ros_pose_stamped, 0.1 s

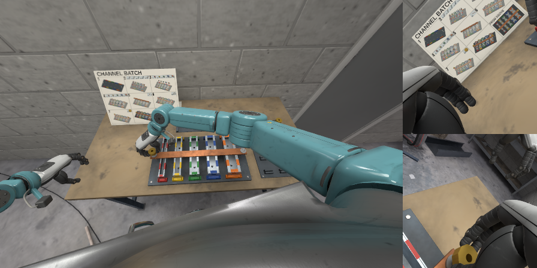R 438 125 93, 0 -1 -100, -5 100 -1, 25, tips 16 25 124, 22 64 125, 4 67 125. L 400 381 138, 13 -3 -99, -96 26 -14, 50, tips 15 -14 124, 21 -79 125, 4 -79 125. Base. Head -15 55. Camera 110 -19 639, 55 -15 -82, -26 -97 0
right_pose: {position: {x: 0.4384, y: 0.1254, z: 0.0933}, orientation: {x: -0.027, y: 1.000, z: -0.003, w: 0.000}}
right_gripper: {position: 0.0253}
right_thumb: {thumb_x: 0.0161, thumb_y: 0.0248, thumb_z: 0.1243}
right_index: {index_x: 0.0216, index_y: 0.0636, index_z: 0.1250}
right_middle: {middle_x: 0.0040, middle_y: 0.0667, middle_z: 0.1251}
left_pose: {position: {x: 0.4004, y: 0.3811, z: 0.1377}, orientation: {x: -0.605, y: 0.794, z: -0.053, w: 0.042}}
left_gripper: {position: 0.0498}
left_thumb: {thumb_x: 0.0147, thumb_y: -0.0144, thumb_z: 0.1244}
left_index: {index_x: 0.0210, index_y: -0.0793, index_z: 0.1253}
left_middle: {middle_x: 0.0041, middle_y: -0.0790, middle_z: 0.1254}
base: {forward: 0.0000, left: 0.0000, turn_left: 0.000}
head: {pan: -0.261, tilt: 0.961}

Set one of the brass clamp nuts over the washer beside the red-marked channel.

right_pose: {position: {x: 0.4388, y: 0.1263, z: 0.0878}, orientation: {x: -0.027, y: 1.000, z: -0.002, w: 0.000}}
right_gripper: {position: 0.0107}
right_thumb: {thumb_x: 0.0182, thumb_y: 0.0440, thumb_z: 0.1192}
right_index: {index_x: 0.0207, index_y: 0.0519, index_z: 0.1212}
right_middle: {middle_x: 0.0047, middle_y: 0.0600, middle_z: 0.1229}
left_pose: {position: {x: 0.4003, y: 0.3811, z: 0.1374}, orientation: {x: -0.605, y: 0.794, z: -0.053, w: 0.042}}
left_gripper: {position: 0.0502}
left_thumb: {thumb_x: 0.0148, thumb_y: -0.0142, thumb_z: 0.1244}
left_index: {index_x: 0.0209, index_y: -0.0798, index_z: 0.1253}
left_middle: {middle_x: 0.0041, middle_y: -0.0790, middle_z: 0.1253}
base: {forward: -0.0001, left: 0.0001, turn_left: 0.000}
